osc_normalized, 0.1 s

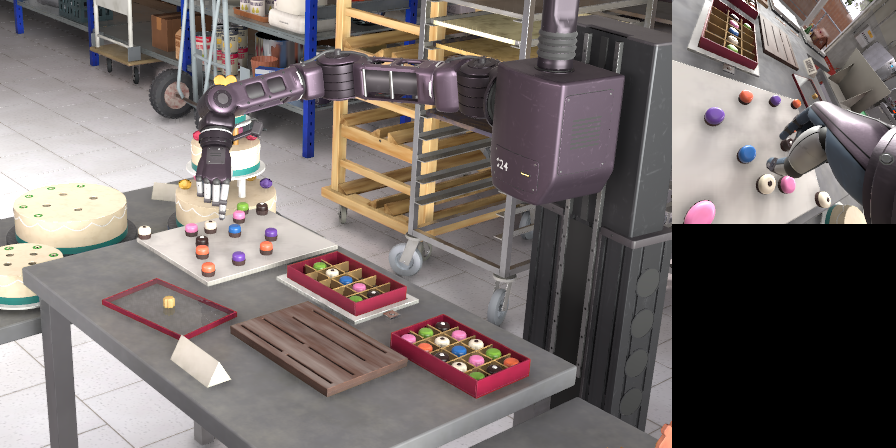R 510 -367 68, 0 0 -100, 48 88 0, 18, tips 13 18 105, 13 61 106, 5 36 62, -8 33 56, -18 33 50. Base. Camera 1372 1408 828, -49 -79 -37, -85 52 3

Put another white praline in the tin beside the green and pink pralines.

[0.010, -0.055, -0.018, 0.000, 0.000, 0.000, 0.55, 0.000, 0.000, 0.000, 0.000, 0.000, 0.000, 0.000, 0.000, 0.000, 0.000, 0.000, 0.000, 0.000, 0.000, 0.000, 0.000, 0.000, 0.000]
